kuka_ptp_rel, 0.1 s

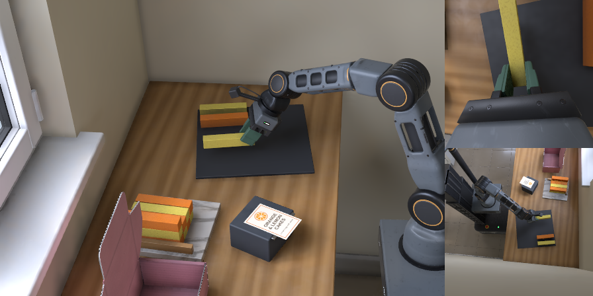R joints 32 16 99 33 42 -60, 536 -223 77, 55 8 -83, 13 -99 0, 24. Torso joints 333. Camera 388 1377 1292, 11 -78 -61, -99 -9 -6

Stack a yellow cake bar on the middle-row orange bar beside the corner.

PTP_REL {A1 0.07, A2 -0.02, A3 0.02, A4 0.04, A5 0.03, A6 -0.09}
GRIP(23.4)
